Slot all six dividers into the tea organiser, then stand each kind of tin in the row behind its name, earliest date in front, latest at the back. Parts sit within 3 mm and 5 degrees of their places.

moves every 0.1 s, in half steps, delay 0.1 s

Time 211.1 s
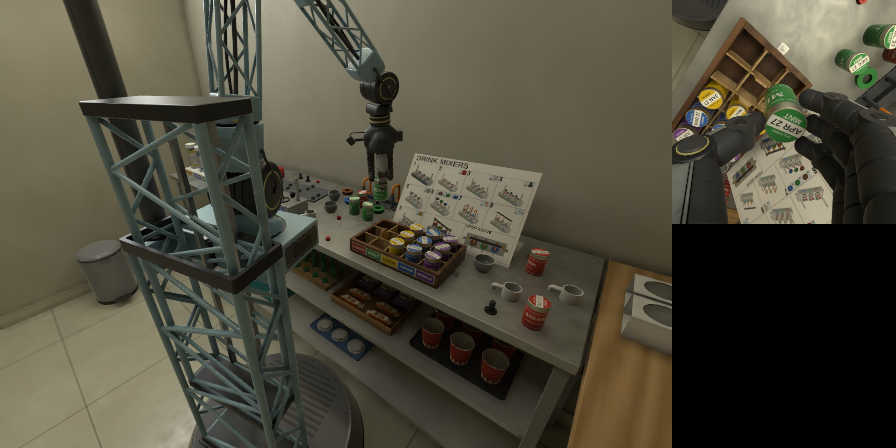C528 R534582480507599513503486599041t500468676i530524677m500533679r470524677e455438421

R497540409498488499500
R501564440498492499500
R501580467497494501500
R502574487
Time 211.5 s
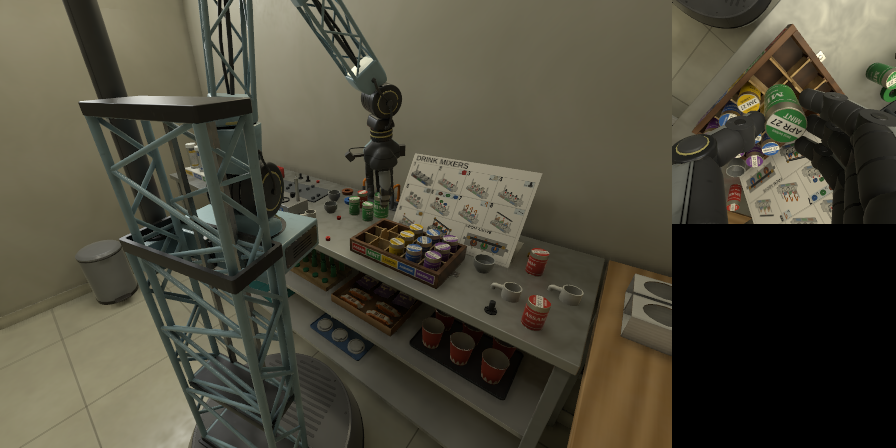C528 R533592463507599514495486599041t500468676i530524677m500533679r470524677e458438427

R503556495e533512582
R500530496
hold
hold
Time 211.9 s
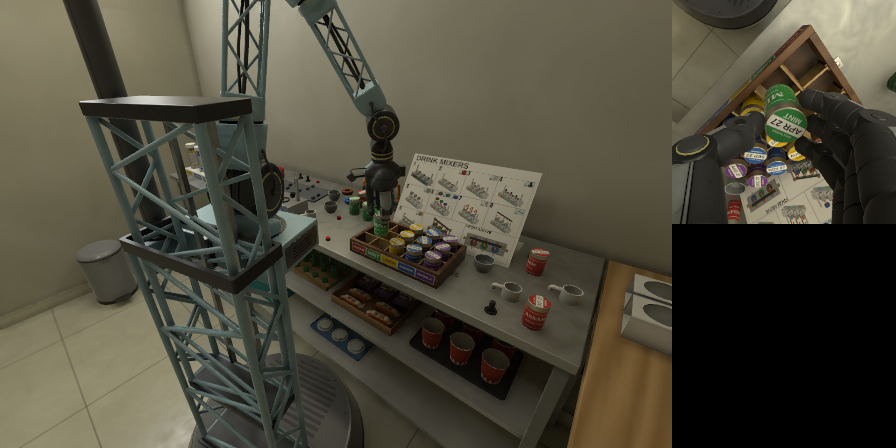C528 R534602462506599513495488599041t500468676i530524677m500533679r470524677e463440439

R500498500
hold
hold
R502526501
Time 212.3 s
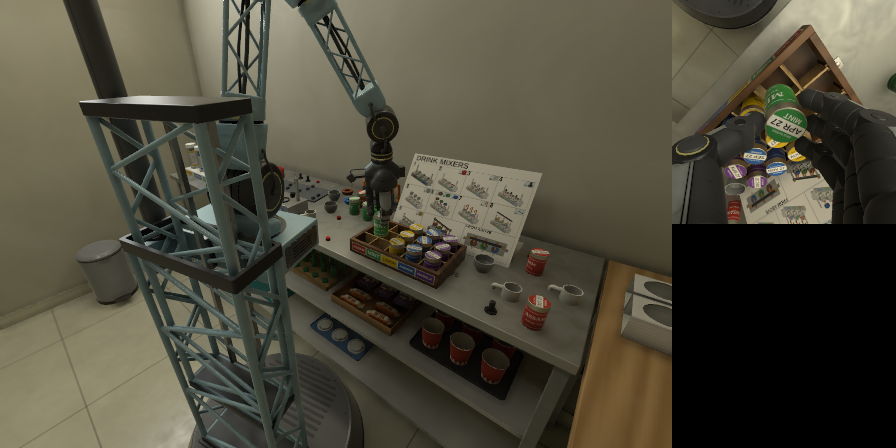C528 R534602462506599513495488599041t500468676i530524677m500533679r470524677e463440438

R502554501502500501500
R504566502
R501558498
R499548497
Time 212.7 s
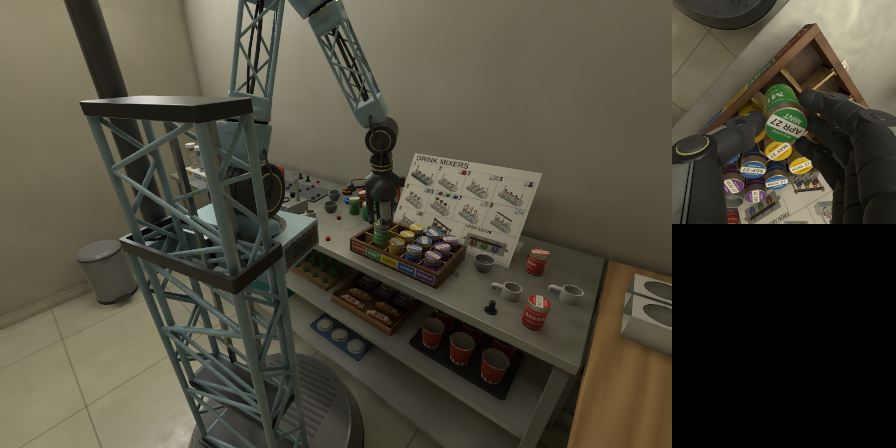C528 R534613462506599513495487599041t500468676i530524677m500533679r470524677e474444450

R500538500
R500528500
R500520500
R500510500
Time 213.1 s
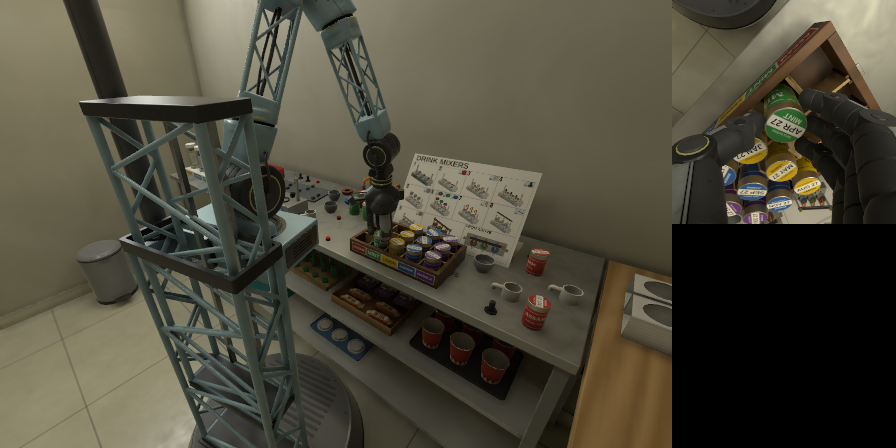C528 R534621462506599513495487599041t500468676i530524677m500533679r470524677e482447453

R500504500
hold
hold
Rt500505499m500493499r500499500
